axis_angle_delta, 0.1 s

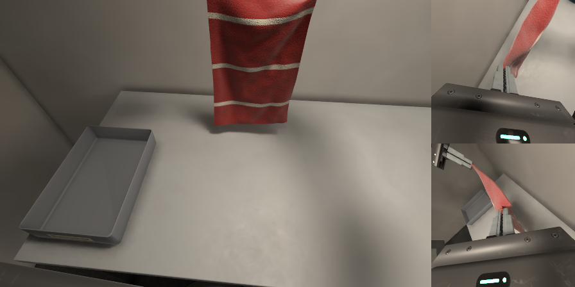R 725 -129 500, 17 78 -60, 89 -38 -24, 3. L 722 121 503, 43 -46 -78, -89 -37 -27, 3. Base. Head 8 50. Camera 126 11 622, 64 9 -77, 14 -99 0

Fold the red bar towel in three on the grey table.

right position: 2.7 -0.2 1.0; rotation: -0.48 -0.87 -0.08 1.4; gripper: 0.0
left position: 2.4 -0.1 0.9; rotation: -0.18 -0.98 0.00 1.6; gripper: 0.5
base: 0.0 0.0 0.0
head: 0.1 0.0
